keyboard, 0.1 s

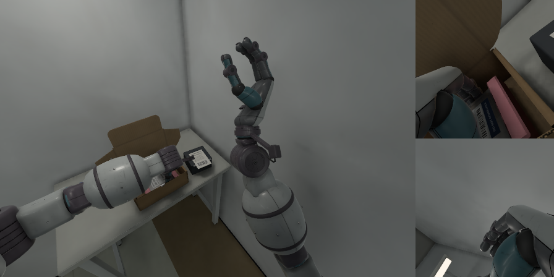R 67 97 405, -56 -80 22, 66 -27 70, 46, tips 21 25 153, 30 91 155, 6 92 154. L -222 667 487, -13 99 -11, 60 0 -80, 95, tips 22 -1 154, 30 -117 155, 6 -117 155. Base. Camera 710, 0 65 76, 100 0 0

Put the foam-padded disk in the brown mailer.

R> x1 L> f4 x15
